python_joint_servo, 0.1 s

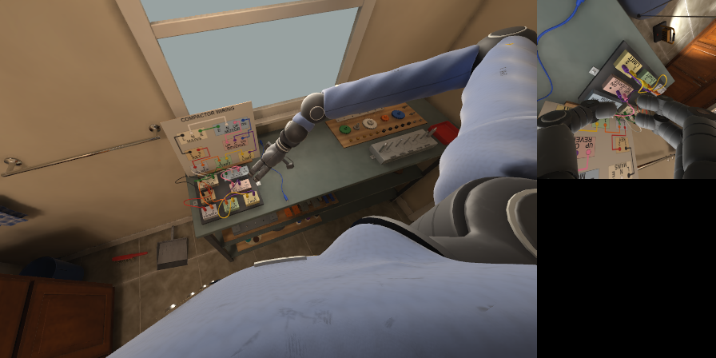R joints 84 58 -113 127 -37 -9 20, 570 -135 1036, 10 53 -84, -63 69 36, 28, tips 0 -26 159, 15 24 160, -15 24 160. Torso joints 934. Base. Head -19 58. Camera 121 -31 1735, 49 -17 -85, -33 -94 0
arm.servo_j([1.472, 1.015, -1.970, 2.215, -0.646, -0.153, 0.353])
arm.gripper.move(0.028)
arm.move_thumb(0.000, -0.026, 0.159)
arm.move_index(0.015, 0.024, 0.160)
arm.move_middle(-0.015, 0.024, 0.160)
torso.move(0.934)
base.move(0.000, 0.000, 0.000)
head.move(-0.335, 1.017)

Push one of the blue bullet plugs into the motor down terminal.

arm.servo_j([1.530, 0.992, -1.999, 2.230, -0.730, -0.160, 0.083])
arm.gripper.move(0.027)
torso.move(0.932)
